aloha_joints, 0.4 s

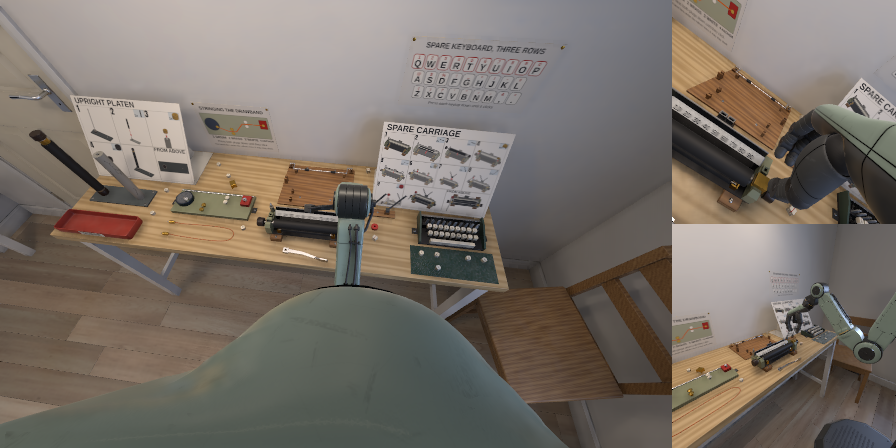R joints -4 8 130 -1 -100 3, 552 51 148, 0 2 -100, 100 2 0, 29, tips 20 32 149, 31 80 150, 8 81 150, -13 48 80. Torso joints 614. Base. Camera 99 10 800, 54 8 -84, 15 -99 0
[-0.068, 0.132, 2.273, -0.012, -1.754, 0.047, 0.25, 0.020, 0.032, 0.149, 0.031, 0.080, 0.150, 0.008, 0.081, 0.150, -0.013, 0.048, 0.080, 0.614, 0.000, 0.000, 0.000]

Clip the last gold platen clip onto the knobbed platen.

[-0.069, 0.130, 2.278, -0.012, -1.755, 0.047, 0.25, 0.020, 0.032, 0.149, 0.031, 0.080, 0.150, 0.008, 0.080, 0.150, -0.013, 0.048, 0.079, 0.614, -0.009, 0.000, 0.037]
